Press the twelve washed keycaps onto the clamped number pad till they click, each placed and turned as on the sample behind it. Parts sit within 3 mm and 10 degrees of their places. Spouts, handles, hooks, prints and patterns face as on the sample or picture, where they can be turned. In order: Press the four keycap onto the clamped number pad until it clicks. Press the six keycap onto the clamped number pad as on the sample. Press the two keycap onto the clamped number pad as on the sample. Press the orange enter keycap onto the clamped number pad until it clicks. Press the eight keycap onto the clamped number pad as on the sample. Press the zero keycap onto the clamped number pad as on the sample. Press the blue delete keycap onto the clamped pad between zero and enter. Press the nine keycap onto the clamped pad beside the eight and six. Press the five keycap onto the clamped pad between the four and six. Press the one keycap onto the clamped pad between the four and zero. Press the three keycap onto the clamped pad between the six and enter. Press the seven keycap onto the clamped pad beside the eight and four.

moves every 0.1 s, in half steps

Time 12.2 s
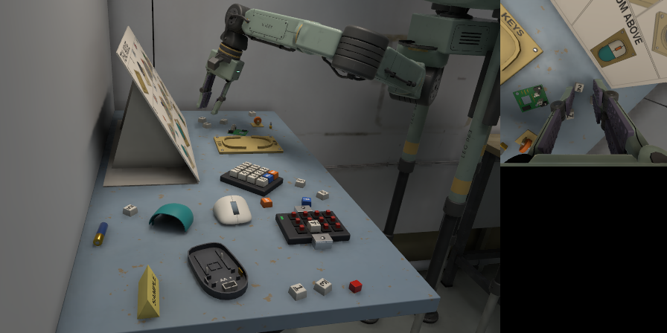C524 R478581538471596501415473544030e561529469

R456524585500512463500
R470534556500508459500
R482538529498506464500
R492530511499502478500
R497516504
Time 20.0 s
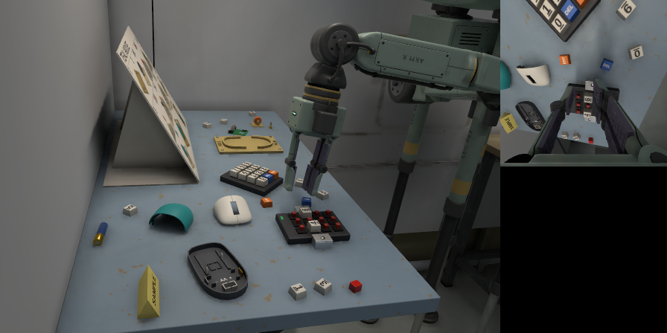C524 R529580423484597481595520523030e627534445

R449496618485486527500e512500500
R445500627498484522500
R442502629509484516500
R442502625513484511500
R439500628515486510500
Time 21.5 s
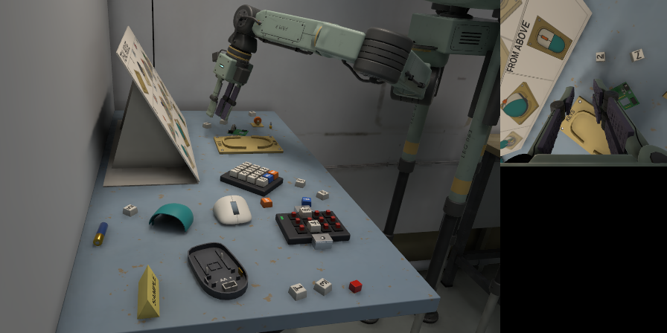C524 R484581525471596498569522568030e570528462

R451526592510486465500e387520589
R465536561506492462500
R481538531504496466500
R492528511502498478500
R497518504500500491500
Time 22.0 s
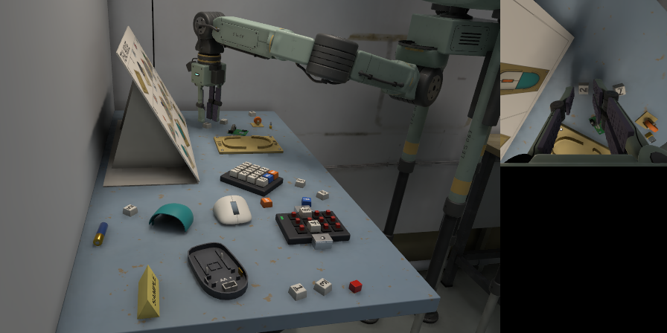C524 R478589536500600500568500573030e549534480

hold
hold
R500500500500500500500
R500500500
hold
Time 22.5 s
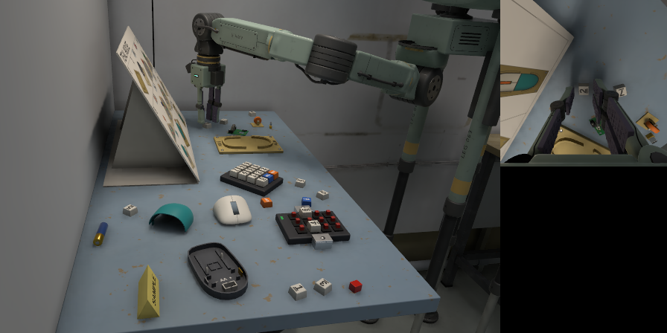C524 R478589536500600500568500573030e549534481

R502506499
R500512500500498500500
R500512500
R500508500500500500478
hold
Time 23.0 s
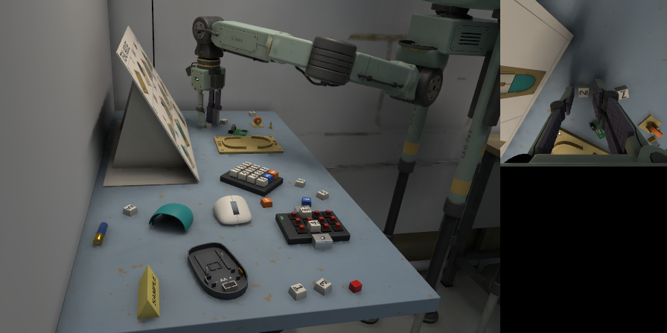C524 R478591536500600500568500573029e549535480

hold
hold
hold
hold
R500498500
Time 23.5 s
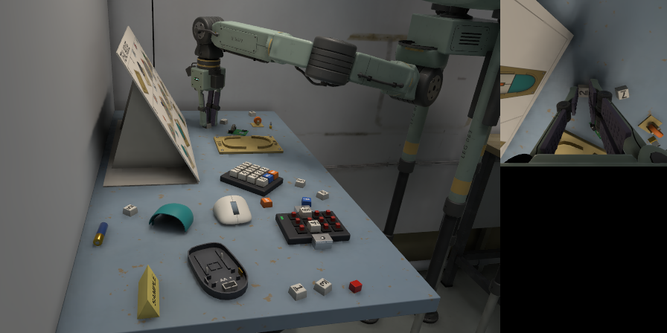C524 R478592536500600500568500573016e549535480

R500486500
R500470500501500502500
R503454496500500509500
R509450488498502517500
R524462461496504530500
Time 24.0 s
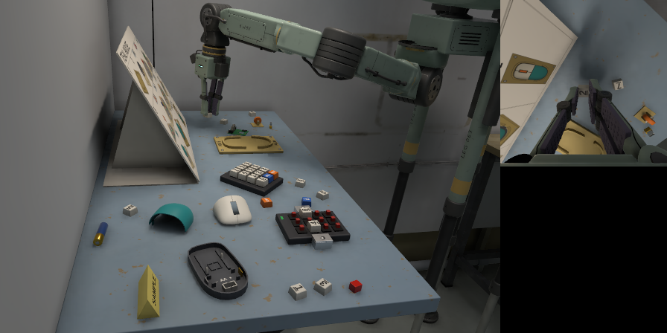C524 R479582534491600499569507572016e552531478

R540478432495508540500
R556492400491514537500
R566498380488516527500
R568502368485516513500
R567502366484516500500
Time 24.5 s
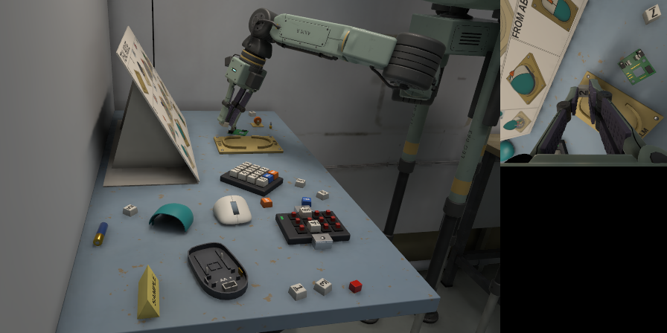C524 R495580505465593493573532561016e583529454

R568500363482516492500
R567500366482514492500
R566500364482514492500
R565500367482516489500
R564502365482516489500
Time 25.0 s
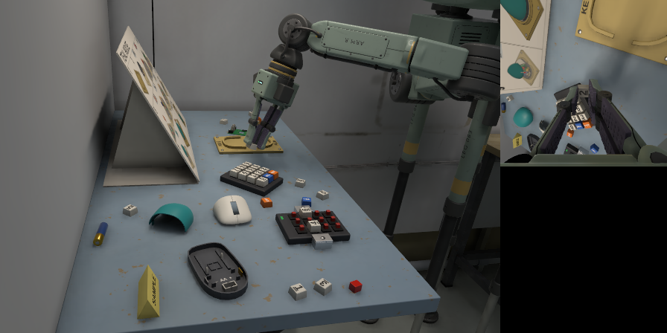C524 R512580468470594483583535544016e612530446

R566502364484514488500
R565500367484514488500
R565500367484514488500e570514502
R565500367489516485500
R563500368495516482500
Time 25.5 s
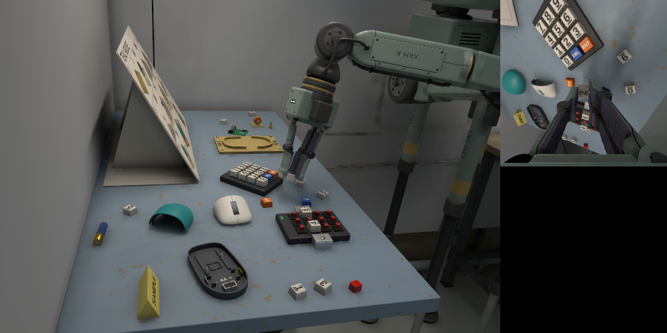C524 R530580432478594476592529528016e632534446

R558504371508516477500
R551510382523514471500
R535514411529510470500
R520514445527506475500
R505510476519504485500
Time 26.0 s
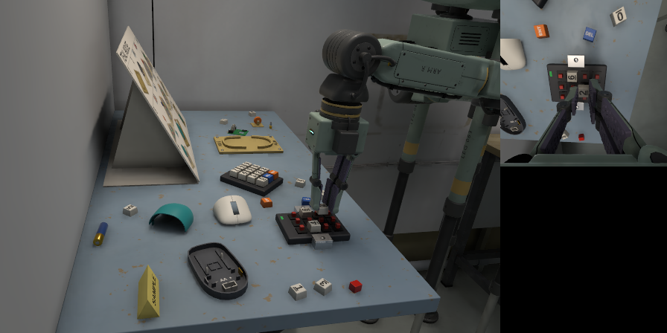C524 R539583408497600496598504522016e624535444

R501506493509502492500
hold
R498500501
hold
hold
R499506503
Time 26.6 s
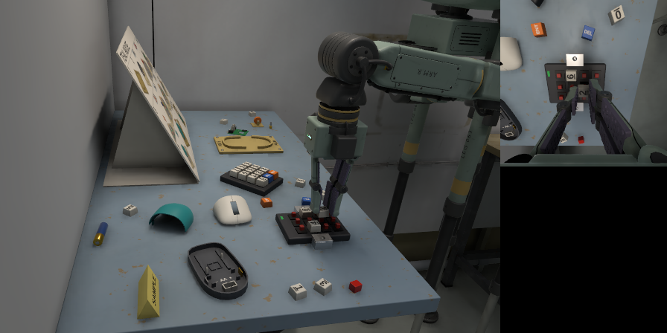C524 R540584407500600500598500521016e621536444

R500510504
R501514502
R500514500
R500514500
R500512500
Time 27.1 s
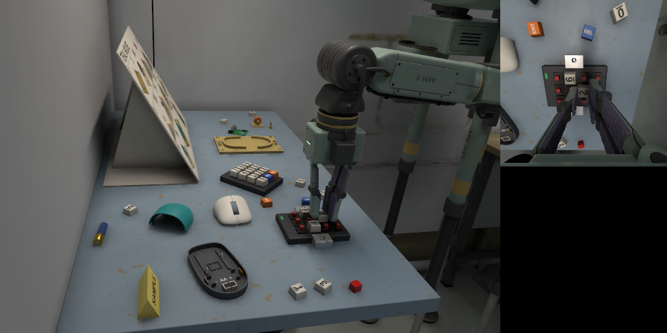C524 R540586408500600500598500521016e622537444

R500516500
R498520501
R498524501
R498530501
hold
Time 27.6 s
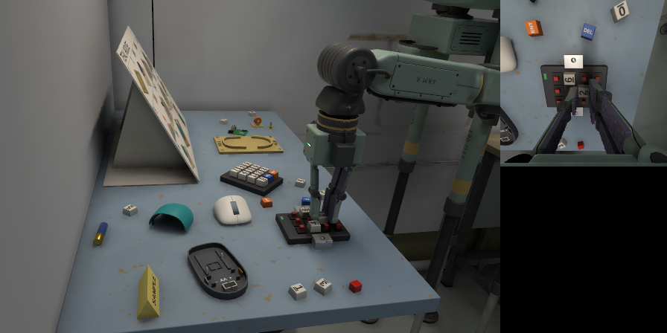C524 R540587408500600499598501521016e622538444

hold
R498522501
R498514501
R498508501
R498502501502500499510
R498500501502500499505
